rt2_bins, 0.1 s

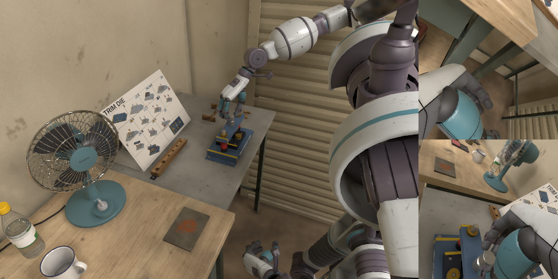R 454 -390 1027, 3 2 -100, 65 76 3, 26, tips 21 35 153, 34 81 154, 9 82 154. L 221 25 778, -20 -90 -39, -87 -2 49, 40, tips 21 -27 153, 30 -88 155, 6 -88 154. Base. Camera 211 596 1695, 26 -74 -62, -95 -31 -4

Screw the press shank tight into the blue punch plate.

0 128 128 128 128 128 150 196 128 128 128 128 128 128 128 128 128 128 128 128 128 128 128 168 128 128 128 128 128 128 128 128 128 128 128 128
